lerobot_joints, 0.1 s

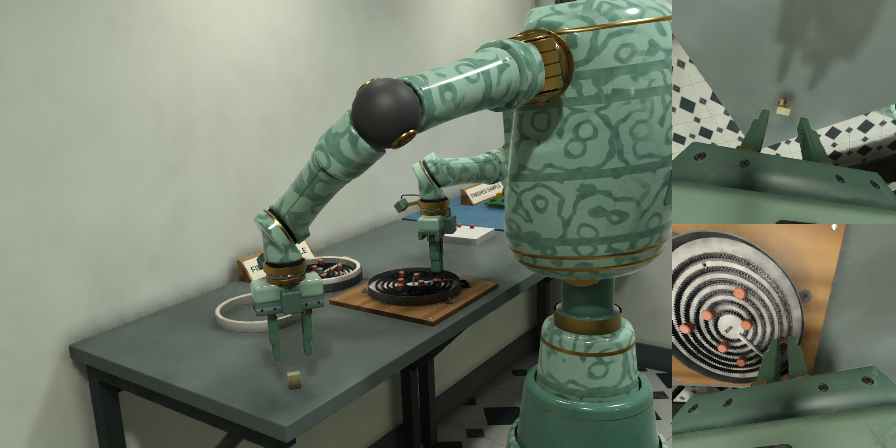R joints 41 21 -71 104 82 -119 104, 340 -58 52, -1 0 -100, 13 -99 0, 11. L joints 83 76 -118 93 100 -60 -9, 363 490 68, 1 0 -100, -71 -70 -1, 40. Torso joints 408. Base. Camera -312 1421 551, 51 -83 -23, -86 -51 -7
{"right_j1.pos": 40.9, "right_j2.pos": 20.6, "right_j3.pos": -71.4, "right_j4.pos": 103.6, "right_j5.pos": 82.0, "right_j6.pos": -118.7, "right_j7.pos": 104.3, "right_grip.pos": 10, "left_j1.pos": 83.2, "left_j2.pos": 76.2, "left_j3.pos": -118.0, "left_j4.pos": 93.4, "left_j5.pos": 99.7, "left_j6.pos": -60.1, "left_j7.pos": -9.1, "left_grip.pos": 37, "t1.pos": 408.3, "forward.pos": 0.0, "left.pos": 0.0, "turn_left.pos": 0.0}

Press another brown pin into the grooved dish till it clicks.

{"right_j1.pos": 39.9, "right_j2.pos": 20.3, "right_j3.pos": -71.5, "right_j4.pos": 101.8, "right_j5.pos": 79.8, "right_j6.pos": -116.7, "right_j7.pos": 102.2, "right_grip.pos": 0, "left_j1.pos": 83.2, "left_j2.pos": 76.0, "left_j3.pos": -118.0, "left_j4.pos": 93.2, "left_j5.pos": 99.9, "left_j6.pos": -60.2, "left_j7.pos": -9.2, "left_grip.pos": 37, "t1.pos": 408.1, "forward.pos": 0.0, "left.pos": 0.0, "turn_left.pos": 0.0}
